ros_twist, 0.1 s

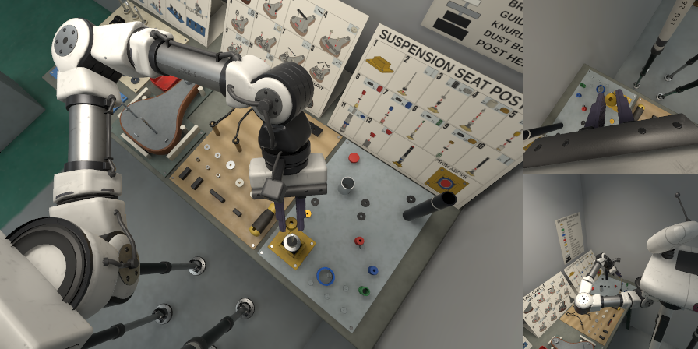R 482 -193 301, -47 -40 -79, -64 77 -1, 19. Base. Camera 423 -233 790, 19 26 -95, 60 -80 -9

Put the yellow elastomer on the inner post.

twist: {linear: {x: -0.035, y: -0.030, z: -0.006}, angular: {x: 0.00, y: 0.00, z: 0.00}}
gripper: {position: 0.000}
cmd_vel: {linear: {x: 0.000, y: 0.000}, angular: {z: 0.00}}
